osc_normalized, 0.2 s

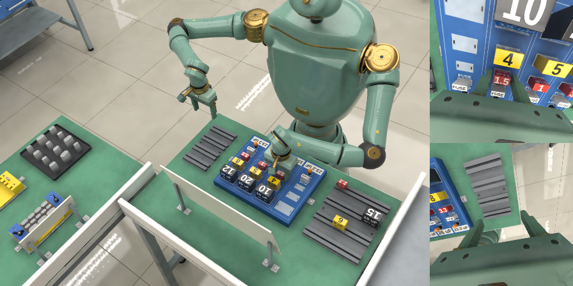R 396 -296 165, 0 0 -100, -6 -100 0, 80. L 441 64 50, 0 0 -100, -7 -100 0, 42. Base. Camera 1229 506 1333, -47 -44 -76, -57 81 -12

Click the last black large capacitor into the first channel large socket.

[0.000, 0.000, 0.000, 0.000, 0.000, 0.000, -0.45, 0.001, 0.002, 0.091, 0.000, 0.000, 0.000, 0.24, 0.000, 0.000, 0.000]
